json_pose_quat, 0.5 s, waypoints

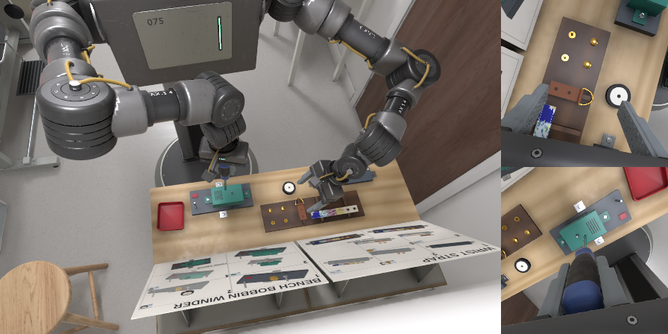R 386 34 224, 0 0 -100, -36 -93 0, 29. L 462 266 95, 1 -42 -91, -100 -2 0, 82. Base. Camera 753 -26 1002, -41 15 -90, 24 97 5
{"right": {"position": [0.386, 0.034, 0.224], "rotation": [0.000, 0.983, -0.182, -0.001], "gripper": 0.029}, "left": {"position": [0.462, 0.266, 0.095], "rotation": [0.153, 0.697, -0.683, 0.155], "gripper": 0.082}, "base": [0.000, 0.000, 0.000]}

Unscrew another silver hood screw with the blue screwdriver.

{"right": {"position": [0.384, -0.020, 0.220], "rotation": [0.003, 0.753, -0.658, -0.001], "gripper": 0.001}}
